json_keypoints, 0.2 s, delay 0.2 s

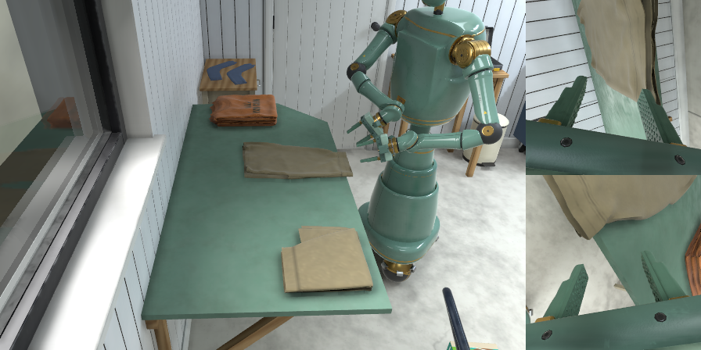R 390 24 84, 66 -34 -67, 53 -42 74, 62. L 433 157 83, 81 -47 -35, -10 47 -88, 59. Base. Camera 1397 1529 1039, -29 -78 -55, -94 35 0
{"right": {"points": [310.5, 64.5, 164.9, 367.6, 40.8, 54.1, 411.5, 6.3, 114.8]}, "left": {"points": [335.7, 213.5, 124.7, 428.5, 175.5, 47.8, 436.9, 138.1, 117.5]}, "base": [0.0, 0.0, 0.000]}

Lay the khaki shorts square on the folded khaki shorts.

{"right": {"points": [302.8, 88.3, 143.0, 368.3, 64.4, 37.0, 412.3, 39.0, 102.0]}, "left": {"points": [340.5, 220.9, 122.2, 425.8, 190.6, 33.5, 451.7, 162.5, 105.7]}, "base": [0.0, 0.1, 0.000]}
